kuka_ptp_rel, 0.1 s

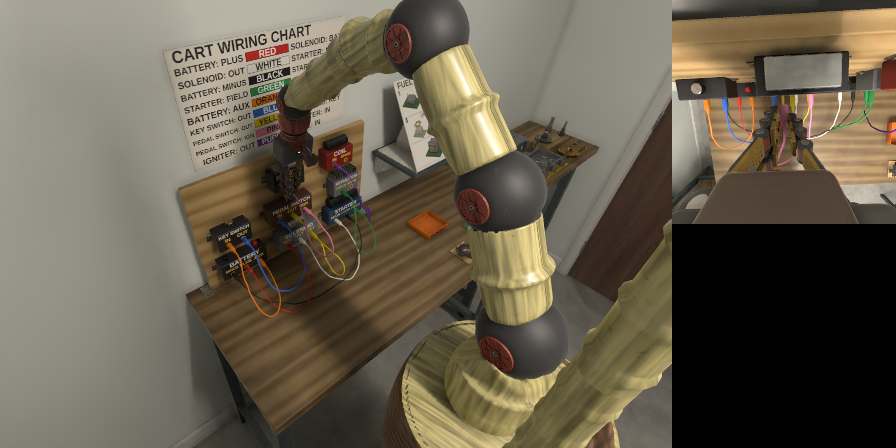R joints 15 28 8 90 0 42 -3, 695 -173 1201, 19 -5 -98, -21 -98 1, 11. Torso joints 402. Camera 45 434 1833, 47 -59 -65, -78 -63 1

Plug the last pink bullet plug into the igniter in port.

PTP_REL {A1 0.04, A2 0.03, A3 0.00, A4 -0.07, A5 0.15, A6 -0.22, A7 -0.14}
GRIP(0.3)
